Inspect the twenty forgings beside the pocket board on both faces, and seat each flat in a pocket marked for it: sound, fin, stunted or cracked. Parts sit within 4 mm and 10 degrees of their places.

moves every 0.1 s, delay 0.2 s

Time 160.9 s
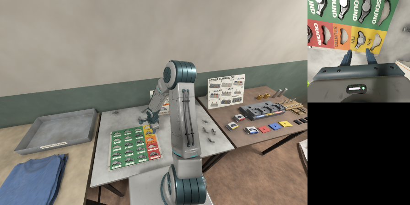C543 R503686365498600502449497586042e530549334

R549499503501481502500
R550500502501481502500e556506490
R550501502501481502500
R549500502501481501500
R548500503501481501500
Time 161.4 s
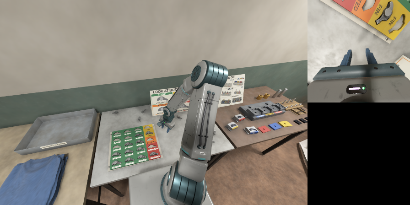C543 R529686367494600502422493562042e558550329

R548500503501481500500
R549500502501481500500
R549499502501481499500e539512479
R549499501501481499500
R549499502501480498500
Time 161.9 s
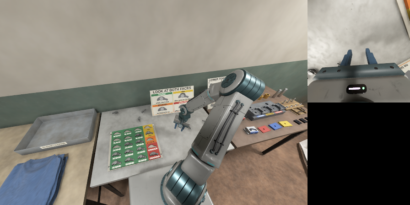C543 R556686368492600501405492530042e582556319

R549499502500480498500
R549500502500481498500
R550500501501481497500e524515482
R549500501501481497500
R547501502501481497500
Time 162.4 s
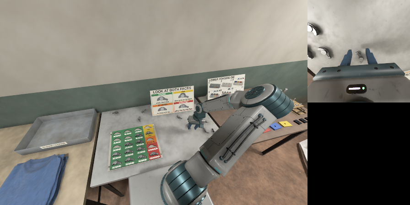C543 R583685369495600500400495494042e597564308

R542502502501481497500
R536503501500481498500
R527504501500483498500
R517504501500486499500e509511494
R508503501500490499500e507508496
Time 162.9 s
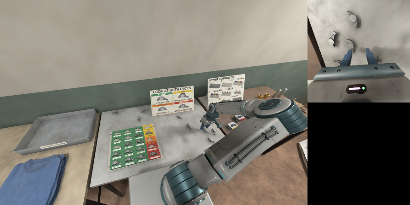C543 R606686370499600499409499459042e605571303

R504502500501493499500e503504498
R501502500
hold
hold
R500505499
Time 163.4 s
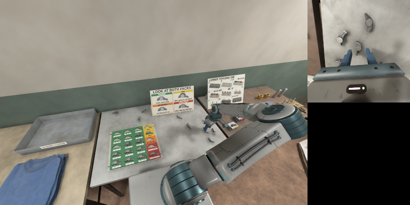C543 R610688370501600500415501447042e607573301

R500511498500499500500
R500514498
R500514499
R500511500
R500508500
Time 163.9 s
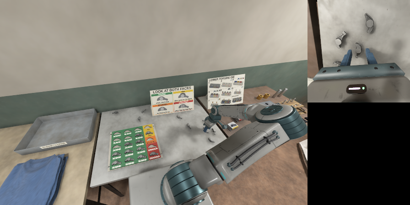C543 R610692369501600500416501446042e608576303

hold
hold
hold
hold
R500500500500500500460
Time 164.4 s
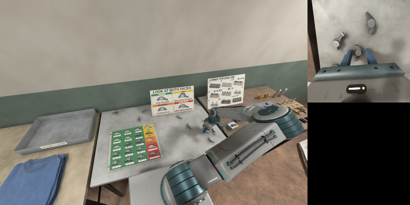C543 R610695369501600500416501446042e608577304

R500500500500500500460
R500500500500500500460
hold
R500498500
R500491500
R499483499498500500500
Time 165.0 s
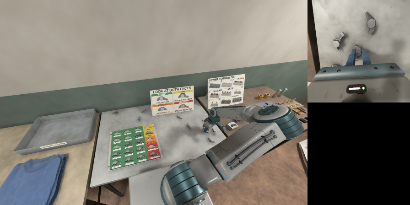C543 R610695369501600500416501446019e608577304

R494477495493503499500
R488474490488505498500e486482508
R476473482484507496500e481479512
R466474475483508495500e477476513
R459476471484507495500e475475512
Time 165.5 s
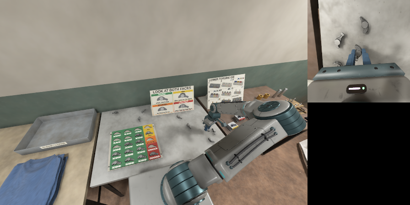C543 R606684366503599488413496451019e602569306

R456478469485507495500e475477510
R455479469486507495500
R454480469487507496500
R454480469487506496500
R455480469487506495500e478487509
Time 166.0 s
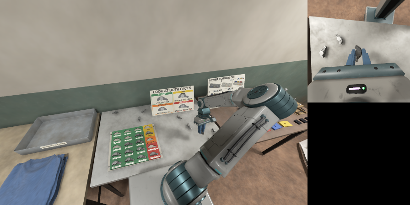C543 R583672350509592461407494464019e588556311

R455480469487506495500e480489509
R454480469487505495500e479491510
R454480469486505495500
R454479469486505495500
R455478469486505495500
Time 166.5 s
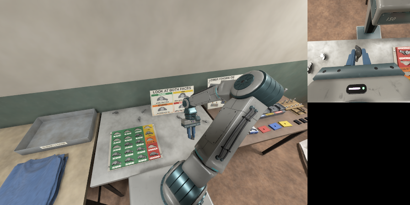C543 R558661334512579440403496475019e576549316

R455477469486505495500e481498512
R455476470485505494500e482500513
R456475470484505494500e481501515
R456473471484504494500e480501515
R456471471483504494500e480502515
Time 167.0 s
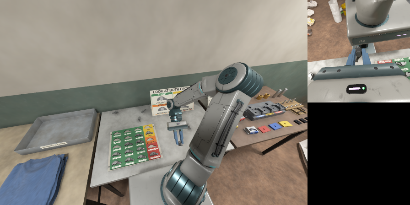C543 R534649317513560421401502485019e564547322

R457469472483504494500e479504515
R458468473482503494500e479504514
R459466473482503493500e479505514
R459464474481503493500
R461462476481502493500
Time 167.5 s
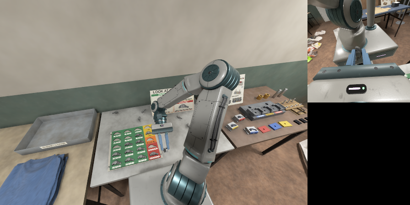C543 R511633302514531406401510488019e552548329

R463460478481502493500
R463459479481502493500
R464458480481501493500e479504508
R465456482481500493500e480504507
R467456483481500493500
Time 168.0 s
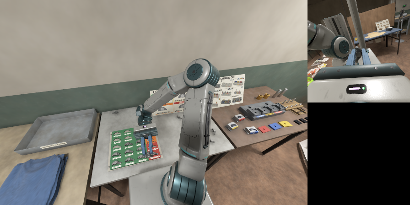C543 R491612289513496401403519486019e540549334

R469459484482500493500e482503504
R472463486484500494500e492511511
R479471491487500496500e500517516
R486479495491500497500e503517516
R492489497495500498500e502511510
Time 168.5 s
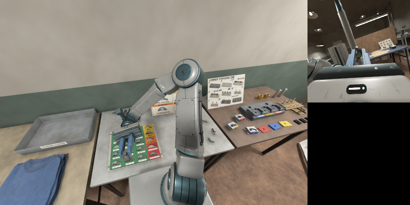C543 R475590281513465407406524478019e533553338

R497496499
hold
hold
R498506503504500498500
R495512507509501496500
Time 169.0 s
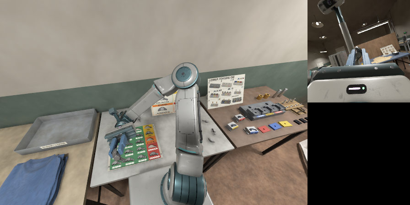C543 R471586280512459410406525476019e533556340

R492518511513502494500
R490522514516502493500
R489524515518502493500
R489525515518503492500
R489525515517503492500
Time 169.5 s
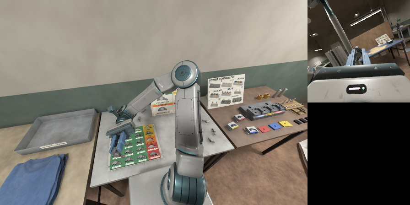C543 R467596286506482402409540487019e532551336

R489525516517504492500
R488526516518504492500
R489526516518504492500e494493493
R489526516517505492500
R489526517517505492500
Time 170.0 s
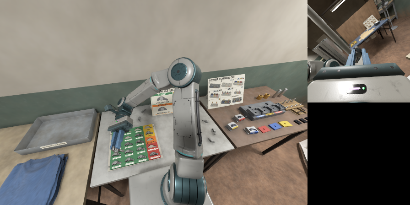C543 R461610295499514401416554509019e528547332

R488526517517505491500
R488527516518505491500
R488527517518505492500
R488527517517505493500
R487528518517505493500
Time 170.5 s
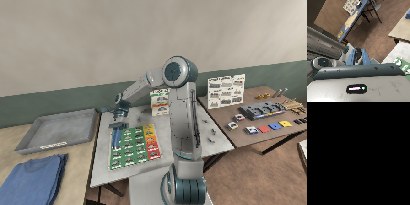C543 R454625304494545411427559535019e521544328

R487529519518505492500
R487529519518506492500e486499496
R487529519517506493500
R487530519517506493500
R486531519518506493500
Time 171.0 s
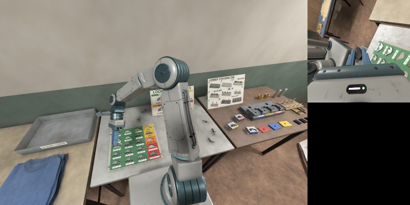C543 R447640314494572430440553560019e513544326

R485532519518506493500
R485533520518506494500
R485534520518506494500
R486535519518507495500
R486537518518507495500
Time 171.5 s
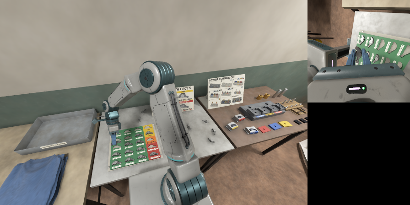C543 R439658325498591458455537581017e500546324

R487538517518507496500e469511492
R489539515518508497500e468511490
R492539513518509498500e466511486
R495535509515508500500e468511484
R497530505511506501500e473510485
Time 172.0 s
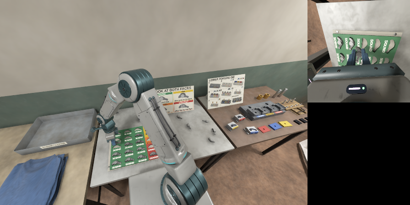C543 R432679334501599489470510595017e482552319

R500521502507503500500e481509492
R501512500e490506498
R501506500e496503500
hold
hold
